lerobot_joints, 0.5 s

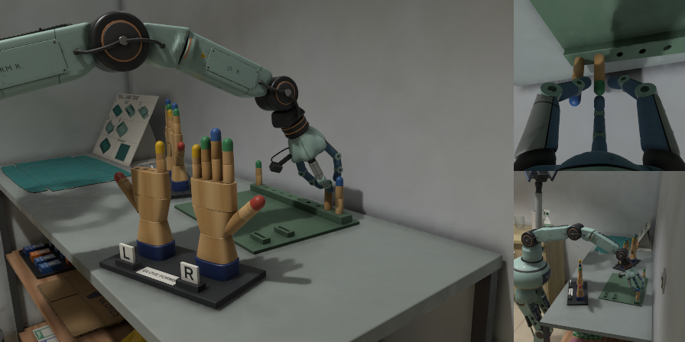R joints 9 64 45 -5 34 -50, 802 -138 96, 50 -13 -85, 64 72 26, 30, tips 0 -23 147, 20 11 147, -20 11 147. Torso joints 313. Base. Camera 24 -882 372, 59 78 -22, 79 -61 -3
{"j1.pos": 8.7, "j2.pos": 64.4, "j3.pos": 45.3, "j4.pos": -4.6, "j5.pos": 34.4, "j6.pos": -50.1, "grip.pos": 21, "thumb_x.pos": 0.0, "thumb_y.pos": -22.7, "thumb_z.pos": 146.8, "index_x.pos": 19.8, "index_y.pos": 11.4, "index_z.pos": 146.5, "middle_x.pos": -19.7, "middle_y.pos": 11.4, "middle_z.pos": 146.7, "t1.pos": 312.9, "forward.pos": 0.0, "left.pos": 0.0, "turn_left.pos": 0.0}

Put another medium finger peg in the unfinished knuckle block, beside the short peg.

{"j1.pos": 8.7, "j2.pos": 64.3, "j3.pos": 45.4, "j4.pos": -4.6, "j5.pos": 34.3, "j6.pos": -50.1, "grip.pos": 10, "thumb_x.pos": 0.0, "thumb_y.pos": -15.0, "thumb_z.pos": 146.8, "index_x.pos": 13.9, "index_y.pos": 8.3, "index_z.pos": 146.5, "middle_x.pos": -13.3, "middle_y.pos": 7.2, "middle_z.pos": 146.7, "t1.pos": 312.9, "forward.pos": -0.1, "left.pos": 0.0, "turn_left.pos": 0.0}
